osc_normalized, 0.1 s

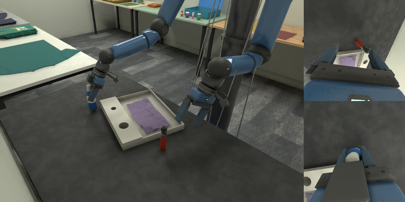R 680 -345 868, 46 -16 -87, -33 -95 0, 43. L 541 161 931, 43 -15 -89, 84 -29 45, 94. Base. Camera 1081 500 1434, -59 -59 -56, -71 71 1

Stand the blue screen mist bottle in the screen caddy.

[0.002, 0.021, 0.095, 0.000, 0.000, 0.014, 0.31, 0.000, 0.000, 0.000, 0.000, 0.000, 0.000, -0.99, 0.000, 0.000, 0.000]
